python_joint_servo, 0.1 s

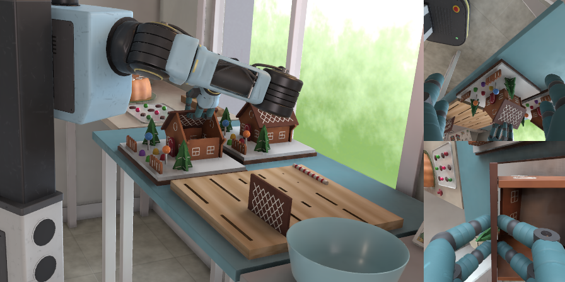R joints 64 48 -75 108 -104 45 -5, 520 -38 971, 35 64 -69, -34 -60 -72, 2, tips 19 -9 130, 19 9 130, -19 9 131, -19 -9 131. L joints 114 95 -106 121 -68 81 39, 384 309 1044, 11 -43 -90, 97 23 1, 112, tips 19 66 131, 19 -66 131, -19 -66 131, -19 66 131. Torso joints 719. Base. Camera -783 -903 1352, 82 50 -29, 54 -84 6
right.servo_j([1.122, 0.839, -1.304, 1.890, -1.809, 0.783, -0.079])
right.gripper.move(0.002)
right.move_thumb(0.019, -0.009, 0.130)
right.move_index(0.019, 0.009, 0.130)
right.move_middle(-0.019, 0.009, 0.131)
right.move_ring(-0.019, -0.009, 0.131)
left.servo_j([1.984, 1.662, -1.846, 2.117, -1.184, 1.405, 0.686])
left.gripper.move(0.112)
left.move_thumb(0.019, 0.066, 0.131)
left.move_index(0.019, -0.066, 0.131)
left.move_middle(-0.019, -0.066, 0.131)
left.move_ring(-0.019, 0.066, 0.131)
torso.move(0.719)
base.move(0.000, 0.000, 0.000)

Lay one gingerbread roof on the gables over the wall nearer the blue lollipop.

right.servo_j([1.123, 0.840, -1.304, 1.891, -1.809, 0.783, -0.078])
right.gripper.move(0.006)
right.move_thumb(0.019, -0.012, 0.130)
right.move_index(0.019, 0.012, 0.130)
right.move_middle(-0.019, 0.012, 0.131)
right.move_ring(-0.019, -0.013, 0.131)
